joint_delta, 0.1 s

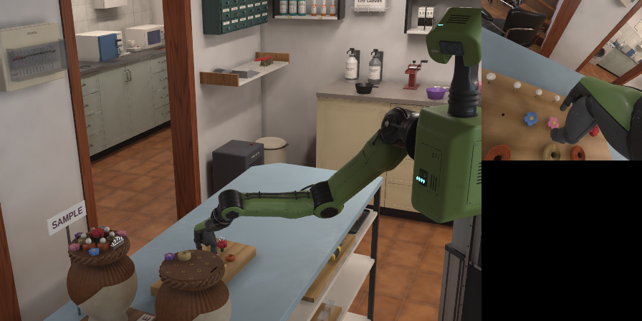R joints 20 35 76 -79 61, 524 -513 873, 0 -1 -100, 36 -93 1, 24, tips 15 20 124, 15 73 125, 7 44 74, -10 40 66. Torso joints 762. Base. Camera 979 1012 1734, -33 -88 -33, -93 36 -3

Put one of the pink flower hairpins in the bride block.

R484496488548479495t500504500i500495500m500500500r500500500 B500500500
